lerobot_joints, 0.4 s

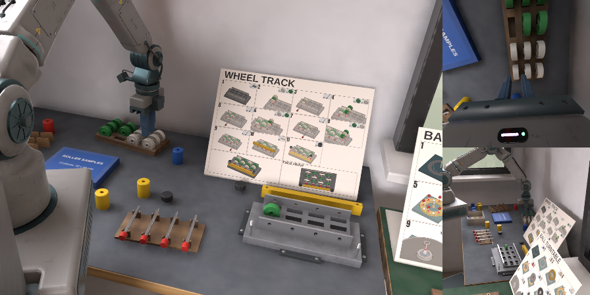R joints 16 55 -14 91 20 37 -96, 566 -248 75, 0 0 -100, 83 -56 0, 20. Torso joints 599. Base. Camera -526 -219 648, 85 -20 -50, -19 -98 7
{"j1.pos": 16.3, "j2.pos": 55.0, "j3.pos": -14.4, "j4.pos": 90.6, "j5.pos": 19.7, "j6.pos": 36.9, "j7.pos": -96.4, "grip.pos": 18, "t1.pos": 599.1, "forward.pos": 0.0, "left.pos": 0.0, "turn_left.pos": 0.0}

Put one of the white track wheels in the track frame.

{"j1.pos": 16.6, "j2.pos": 56.6, "j3.pos": -13.9, "j4.pos": 90.1, "j5.pos": 20.1, "j6.pos": 35.8, "j7.pos": -96.1, "grip.pos": 18, "t1.pos": 599.1, "forward.pos": 0.0, "left.pos": 0.0, "turn_left.pos": 0.0}
